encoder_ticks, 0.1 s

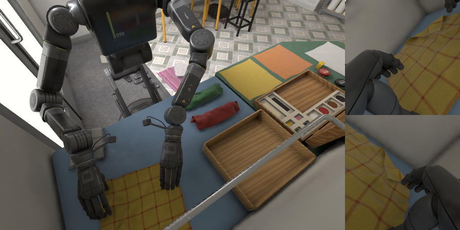R joints 24 42 -21 94 13 -46 37, 600 -367 35, 40 -6 -91, 91 -13 41, 83, tips 14 -2 125, 21 97 126, 4 97 125, -13 97 122, -28 98 106. L joints 79 0 -105 55 26 -21 69, 638 -150 34, 32 -25 -92, -72 56 -40, 83, tips 15 1 125, 21 -97 126, 4 -97 125, -12 -97 122, -27 -96 107. Torso joints 266. Base. Camera 802 -209 663, -50 29 -82, 52 85 -2
2326,2523,1812,3114,2197,1528,2474,83,14,-2,125,21,97,126,4,97,125,-13,97,122,-28,98,106,2949,2043,853,2678,2339,1811,2838,83,15,1,125,21,-97,126,4,-97,125,-12,-97,122,-27,-96,107,266,0,0,2048

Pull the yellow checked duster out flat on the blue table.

2316,2511,1806,3140,2182,1515,2479,86,15,-3,125,21,97,126,4,96,125,-13,98,122,-28,98,106,2940,2091,873,2739,2304,1791,2846,86,16,4,124,21,-96,126,4,-97,125,-12,-97,122,-28,-98,106,266,0,0,2048
